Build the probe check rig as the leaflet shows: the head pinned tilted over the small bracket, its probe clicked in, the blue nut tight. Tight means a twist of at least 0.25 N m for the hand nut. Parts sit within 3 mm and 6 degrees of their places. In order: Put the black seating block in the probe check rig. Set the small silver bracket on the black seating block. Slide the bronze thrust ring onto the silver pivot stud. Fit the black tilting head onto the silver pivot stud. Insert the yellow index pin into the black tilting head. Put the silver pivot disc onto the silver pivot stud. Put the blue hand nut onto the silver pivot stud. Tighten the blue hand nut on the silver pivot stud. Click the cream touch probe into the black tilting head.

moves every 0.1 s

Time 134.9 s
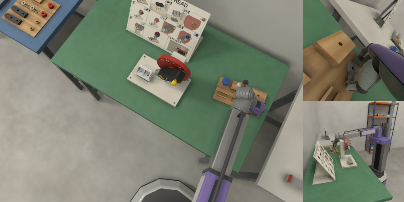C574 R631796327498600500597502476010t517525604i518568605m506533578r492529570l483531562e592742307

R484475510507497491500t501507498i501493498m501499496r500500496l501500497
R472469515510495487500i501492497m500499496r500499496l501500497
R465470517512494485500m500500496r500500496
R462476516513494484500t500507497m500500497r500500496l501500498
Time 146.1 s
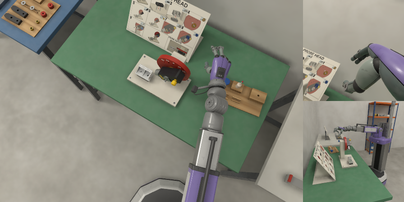C574 R561717364492563577532428562058t515511622i524584623m506584623r491532578l482532570e553709283

R543542513478499501500
R540544510479500500500
R538546507479502500500
R535548504479503500500
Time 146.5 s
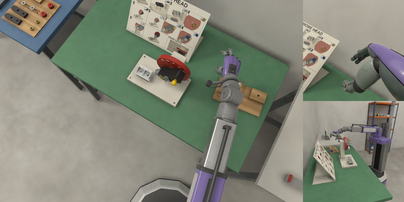C574 R578738368491584554533452581058t515511622i524584623m506584623r491532578l482532570e567711293

R534549501478504500500
R532549499478505499500
R531548497479506499500
R528548495480507498500
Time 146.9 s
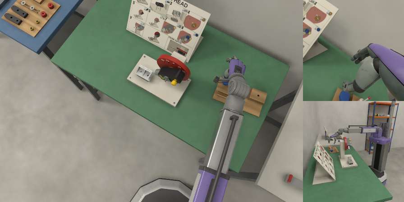C574 R589755367493594532538473588058t515511622i524584623m506584623r491532578l482532570e576717302

R527549493480507497500
R525550491480508496500
R521546491482507496500
R515537493487506497500
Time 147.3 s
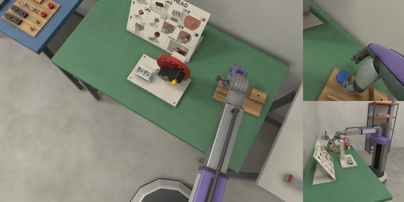C574 R599776363498600506547496588058t515511622i524584623m506584623r491532578l482532570e581725310

R508525495492504498500
R503511497496502498500
hold
hold
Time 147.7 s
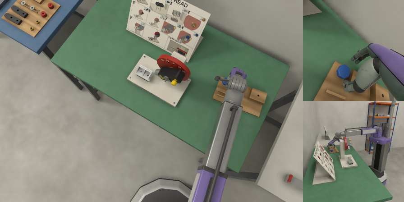C574 R601781362500600500549500587058t515511622i524584623m506584623r491532578l482532570e581730312

hold
hold
R500499499
hold
R499499499
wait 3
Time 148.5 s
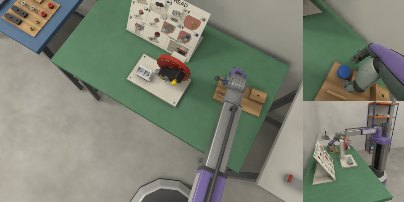C574 R601781362501600500549500587058t515511622i524584623m506584623r491532578l482532570e581730312

R498504500500499501500t500502500i500498500m500498500
R497510500t500505500i500496500m500495500
R496514501i500498500m500497499r500499499l501500500
R497513501t500499500i500499500m500499500
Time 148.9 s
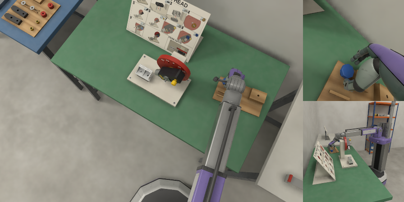C574 R600784362500600500548500588051t515514622i524581623m506580623r491532578l482532570e581732313

R498511500t500501500i500498500m500499500
R499507500t500502500m500497500r500500499
R499504499t500500499i500499500m500499500r499500500
Rt500500499i500499500m500499500r499500500
